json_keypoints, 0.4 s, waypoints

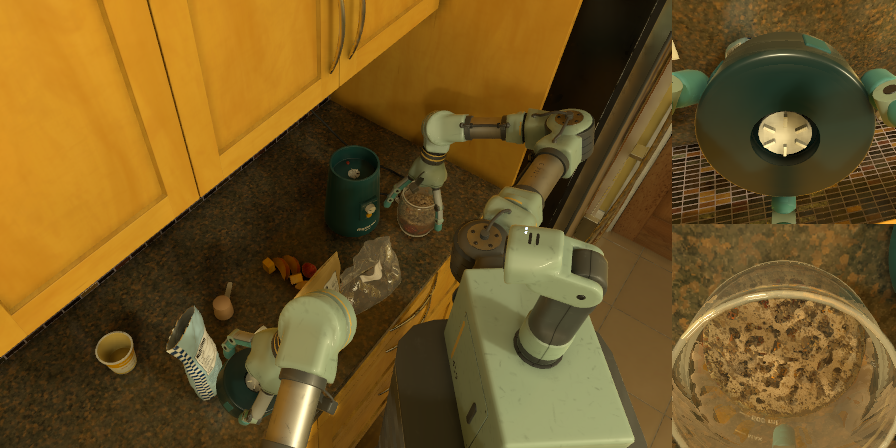R 61 -590 989, 11 16 -98, 44 -89 -10, 142, tips 0 -82 146, 71 41 147, -71 41 146. L 429 -11 1279, 41 -11 -91, 22 98 -2, 97, tips 0 57 147, 48 -28 146, -49 -28 146. Base. Camera 332 348 2105, -4 -62 -78, -100 5 1
{"right": {"points": [48.1, -609.7, 1107.2, 25.6, -518.0, 997.4, 96.9, -662.7, 981.6], "thumb": [0.0, -82.3, 146.3], "index": [70.8, 41.1, 146.6], "middle": [-71.3, 41.2, 146.5]}, "left": {"points": [379.5, 2.2, 1387.2, 441.2, 46.1, 1277.2, 416.0, -68.2, 1279.8], "thumb": [0.0, 57.3, 146.8], "index": [48.5, -28.1, 146.3], "middle": [-48.7, -28.3, 146.3]}, "base": [0.0, 0.0, 0.000]}

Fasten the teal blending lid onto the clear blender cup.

{"right": {"points": [46.6, -616.5, 1176.0, 27.3, -525.9, 1064.6, 92.2, -673.9, 1051.1], "thumb": [0.0, -82.2, 146.4], "index": [70.9, 41.1, 146.6], "middle": [-71.9, 41.4, 146.7]}, "left": {"points": [379.5, 2.3, 1387.5, 439.6, 39.1, 1277.7, 417.6, -61.0, 1280.0], "thumb": [-1.0, 27.5, 143.4], "index": [11.7, -8.8, 136.4], "middle": [-8.8, -6.3, 135.3]}, "base": [-0.1, 0.0, 0.000]}
